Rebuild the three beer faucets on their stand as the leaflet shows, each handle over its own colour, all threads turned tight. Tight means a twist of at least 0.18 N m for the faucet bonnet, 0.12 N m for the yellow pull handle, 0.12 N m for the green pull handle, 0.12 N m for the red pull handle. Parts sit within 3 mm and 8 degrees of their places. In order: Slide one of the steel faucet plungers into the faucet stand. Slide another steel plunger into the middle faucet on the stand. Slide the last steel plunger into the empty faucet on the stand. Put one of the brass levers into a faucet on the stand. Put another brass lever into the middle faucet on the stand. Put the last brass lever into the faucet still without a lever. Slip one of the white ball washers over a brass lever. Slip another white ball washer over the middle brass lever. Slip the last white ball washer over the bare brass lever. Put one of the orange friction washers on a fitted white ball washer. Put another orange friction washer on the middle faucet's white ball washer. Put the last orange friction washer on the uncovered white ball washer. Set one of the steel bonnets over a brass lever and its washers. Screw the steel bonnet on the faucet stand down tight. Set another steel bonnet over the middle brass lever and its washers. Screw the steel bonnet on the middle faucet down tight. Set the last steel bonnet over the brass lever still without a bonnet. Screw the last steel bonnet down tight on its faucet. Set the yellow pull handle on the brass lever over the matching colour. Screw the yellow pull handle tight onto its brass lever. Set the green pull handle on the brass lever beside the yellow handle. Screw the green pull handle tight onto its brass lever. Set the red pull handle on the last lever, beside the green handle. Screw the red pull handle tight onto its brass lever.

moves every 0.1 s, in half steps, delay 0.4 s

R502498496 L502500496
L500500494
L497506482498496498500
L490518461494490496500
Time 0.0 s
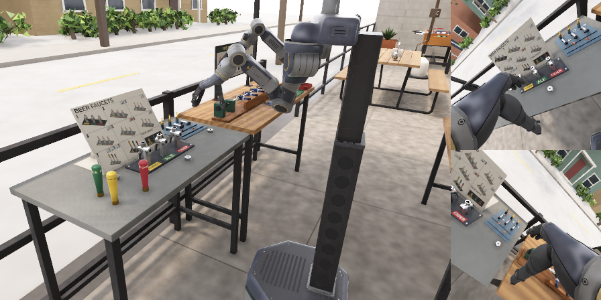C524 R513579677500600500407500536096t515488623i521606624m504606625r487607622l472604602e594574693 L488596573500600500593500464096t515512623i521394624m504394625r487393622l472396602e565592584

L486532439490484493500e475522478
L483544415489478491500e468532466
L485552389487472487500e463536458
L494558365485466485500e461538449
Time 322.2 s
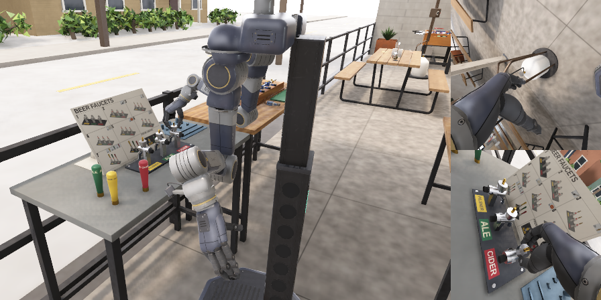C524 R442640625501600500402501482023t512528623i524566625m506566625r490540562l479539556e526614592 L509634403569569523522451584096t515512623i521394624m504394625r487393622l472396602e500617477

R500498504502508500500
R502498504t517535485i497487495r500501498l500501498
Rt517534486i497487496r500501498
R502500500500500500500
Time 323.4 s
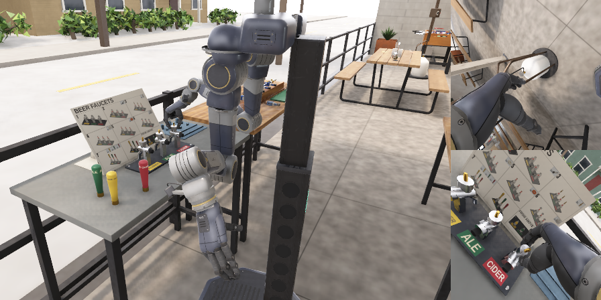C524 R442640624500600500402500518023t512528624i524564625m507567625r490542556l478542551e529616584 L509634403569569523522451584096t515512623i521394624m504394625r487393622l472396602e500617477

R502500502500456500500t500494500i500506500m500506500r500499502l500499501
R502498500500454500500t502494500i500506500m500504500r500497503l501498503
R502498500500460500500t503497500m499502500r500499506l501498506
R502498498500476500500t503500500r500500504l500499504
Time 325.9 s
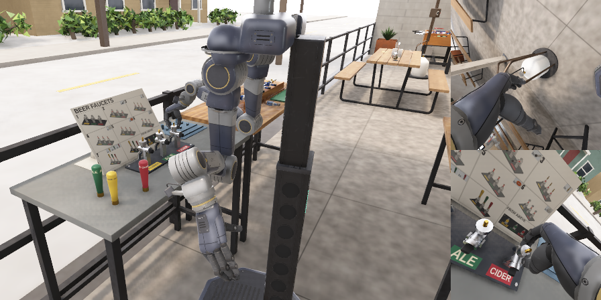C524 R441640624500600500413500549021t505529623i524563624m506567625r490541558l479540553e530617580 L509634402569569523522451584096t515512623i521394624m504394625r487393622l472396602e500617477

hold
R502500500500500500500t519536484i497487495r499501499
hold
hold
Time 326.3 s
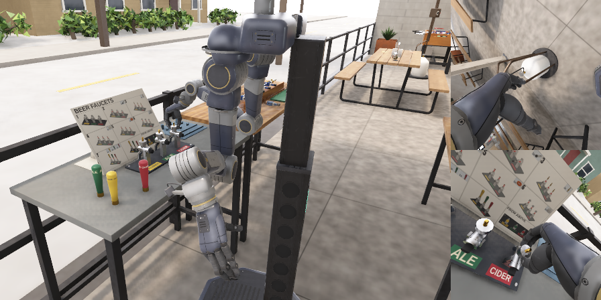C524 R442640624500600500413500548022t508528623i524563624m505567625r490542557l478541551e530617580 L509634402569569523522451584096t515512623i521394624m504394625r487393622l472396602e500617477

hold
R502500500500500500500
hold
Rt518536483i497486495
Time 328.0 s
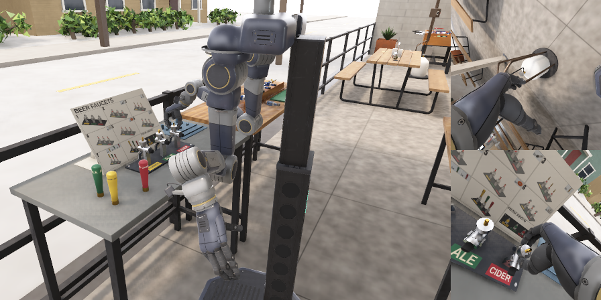C524 R442640624500600500412500547034t512522624i524570624m505572625r490542557l478541552e530617580 L509634403569569523522451584096t515512623i521394624m504394625r487393622l472396602e500617477

Rr500500502l501499503
Rr500500502
R502496500 L502496500e500496500
R502484500e500484500 L502484500e500484500
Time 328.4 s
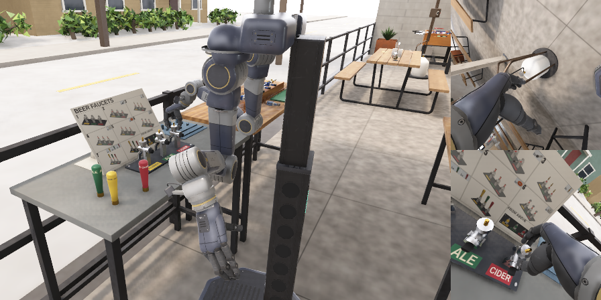C524 R442640624500600500412500548036t514521624i524572625m506572625r490540564l478539557e530617580 L509634403569569523522451584096t515512623i521394624m504394625r487393622l472396602e500617477

R502468500e500468500 L502468498e500468500
R502454500e500458502 L504456498e512460495
R502446498e498458504 L502448500e520458493
R502446498e498458504 L502448500e458456505
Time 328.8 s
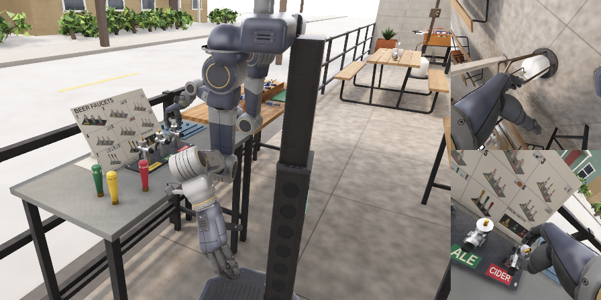C524 R442638624500600500412500548035t515522625i523572625m506572625r490540566l479539559e530615580 L509632403569569523522451584096t515512623i521394624m504394625r487393622l472396602e501616477

R502456500e498460500 L502456498e504460500
R500462502e500458498 L498464502e528460494
R502470500e504460496 L506476504e536460498
R504482498e504474496 L504486500e495474510
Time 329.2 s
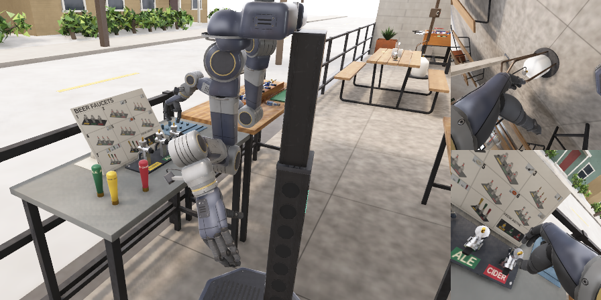C524 R442627623500600500412500548035t515522625i523572625m506572625r490540566l479539559e530606581 L509621402569569523522451584096t515512623i521394624m504394625r487393622l472396602e498606476

hold
hold
hold
hold
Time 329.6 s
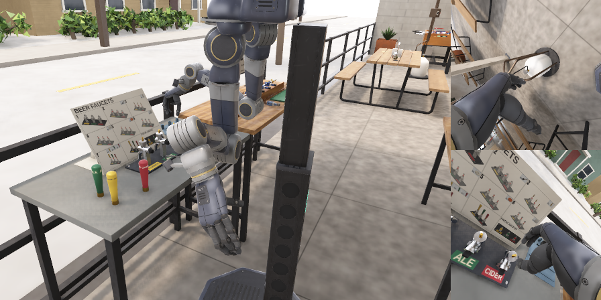C524 R442621624500600500412499548035t515522625i523572625m506572625r490540566l479539559e530598580 L509615402569569523522451584096t515512623i521394624m504394625r487393622l472396602e502598476

R499496482500496500500t500498500i500502500m500502500
R494494464500492500500t500492500i500508500m500508500
R489494451500490500500
R486494441500490500500
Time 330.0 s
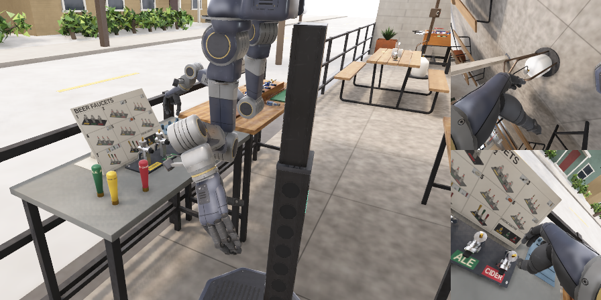C524 R441621624500600500412500548035t515522625i523572625m506572625r490540566l479539559e530598580 L509615403569569523522451584096t515512623i521394624m504394625r487393622l472396602e500598477

R480496429500486500500 L500500500
R477496414500482500500
R476498406500482500500
R476500402500480502500
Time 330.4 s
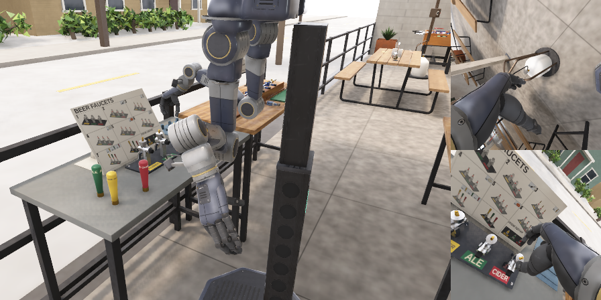C524 R439620613500600500409500541050t514514625i523580625m506580625r490540566l479539559e531598579 L509615402569569523522451584096t515512623i521394624m504394625r487393622l472396602e501598477

R476500400500480502500
R474500400498480500500
R474502402498480500500
R474502402500480500500
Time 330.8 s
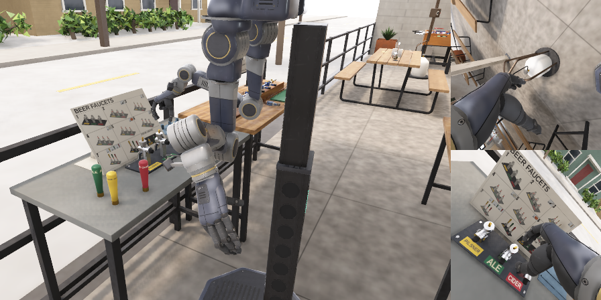C524 R433620593500600501404499528051t515514625i523580625m506580625r490540566l479539559e530598578 L509615403569569523522451584096t515512623i521394624m504394625r487393622l472396602e501598477

R474504400500480500500
R476504400500480500500
R476504402498480502500e451488515
R474506402498480502500
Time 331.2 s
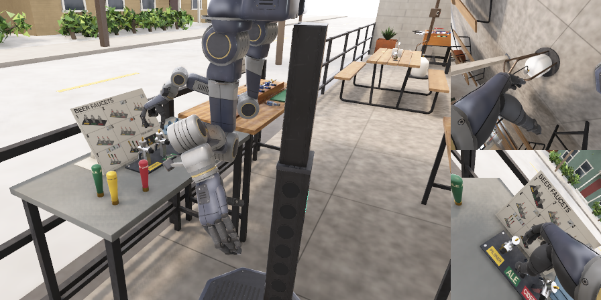C524 R427621571500600501401500513051t515514625i523580625m506580625r490540566l479539559e525597580 L509615402569569523522451584096t515512623i521394624m504394625r487393622l472396602e501598477

R474506402498482500500
R476506400500482500500
R476508402500480502500
R474510402498480502500
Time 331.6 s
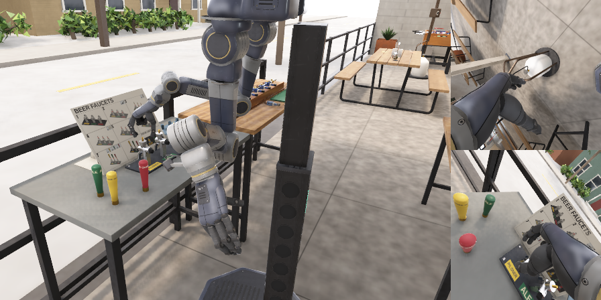C524 R421622548500600500400500497051t515514625i523580625m506580625r490540566l479539559e514595583 L509615402569569523522451584096t515512623i521394624m504394625r487393622l472396602e501598477

R474510404498480502500
R476510406498480500500
R479508417498482500500
R482508431498486502500
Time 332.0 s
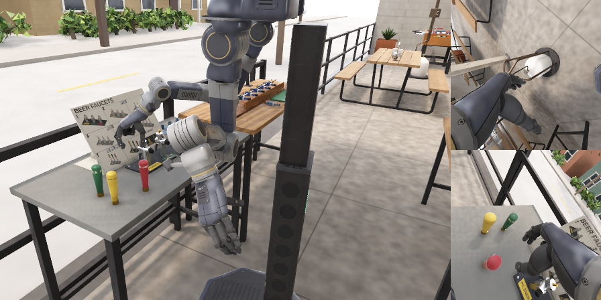C524 R415624526500600501401500483051t515514625i523580625m506580625r490540566l479539559e500590580 L509615402569569523522451584096t515512623i521394624m504394625r487393622l472396602e501598477

R487508447500490502500
R492506463500492502500
R496502474498494502500
R497502482498496500500
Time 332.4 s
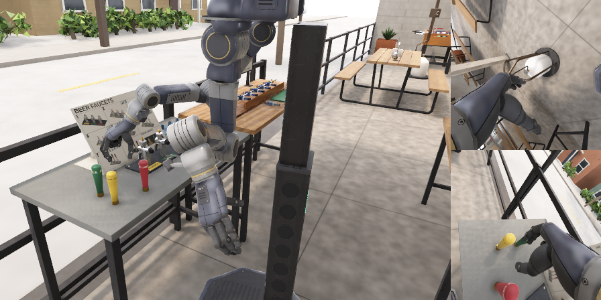C524 R410627507500600500405500470051t515514625i523580625m506580625r490540566l479539559e489584572 L509615402569569523522451584096t515512623i521394624m504394625r487393622l472396602e501598477

R499500492
hold
hold
hold
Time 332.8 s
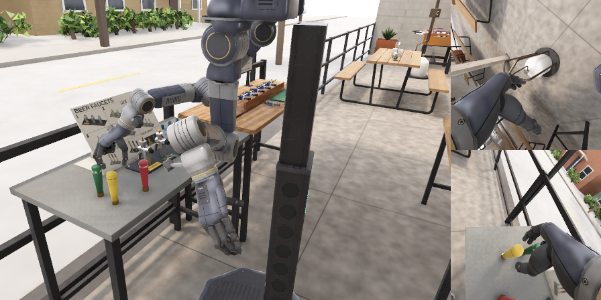C524 R408628500500600500406500465051t515514625i523580625m506580625r490540566l479539559e485581568 L509615402569569523522451584096t515512623i521394624m504394625r487393622l472396602e501598477

hold
hold
hold
R504500502
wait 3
R496508504
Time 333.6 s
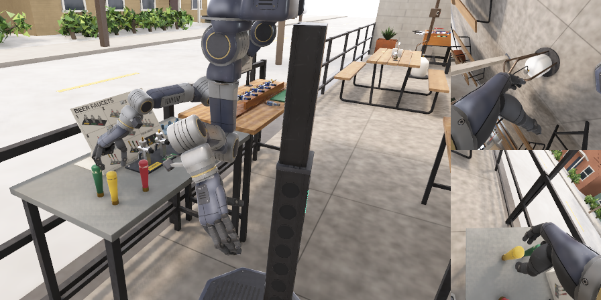C524 R408628500500600500406500465051t515514625i523580625m506580625r490540566l479539559e485581568 L509615402569569523522450584096t515512623i521394624m504394625r487393622l472396602e501598477

R492518503500498502500
R492526503
R496530502
R500528502
R502524502
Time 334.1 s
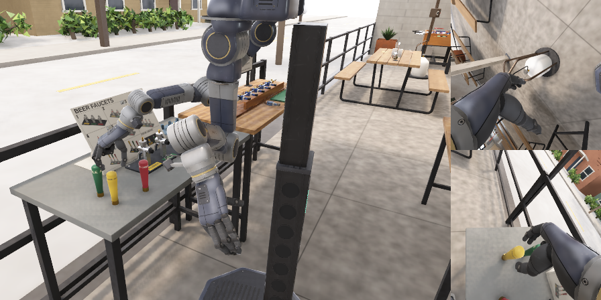C524 R407630500500600500406500465051t515514625i523580625m506580625r490540566l479539559e485580567 L509615402569569523522450584096t515512623i521394624m504394625r487393622l472396602e501598477

R504518502
R504512500
R502506500
hold
